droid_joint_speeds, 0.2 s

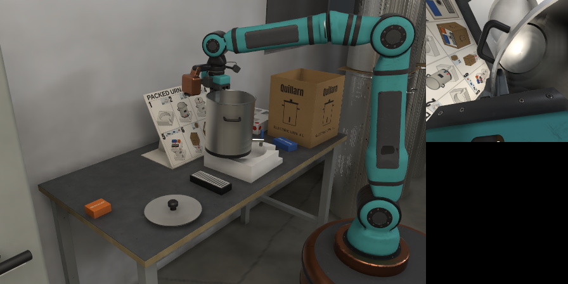R joints -19 0 99 0 78 -57, 638 198 238, 4 0 -100, -97 24 -3, 3. Base. Camera -159 1285 646, 55 -74 -38, -80 -59 0

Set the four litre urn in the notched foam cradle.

[0.27, -0.12, 0.14, -0.01, -0.01, -0.40, 1.00, 0.000, 0.000, 0.00]
